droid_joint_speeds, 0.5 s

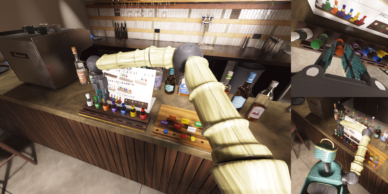R joints 108 14 68 77 111 78 -88, 845 61 129, 0 -1 -100, -57 -82 1, 29. Torso joints 673. Base. Head -16 36. Camera 135 -24 617, 78 -22 -59, -27 -96 0

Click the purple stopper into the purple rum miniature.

[0.04, 0.02, 0.02, 0.02, 0.02, 0.03, 0.00, 0.64, 0.000, 0.000, 0.000, 0.000, 0.00, 0.00]
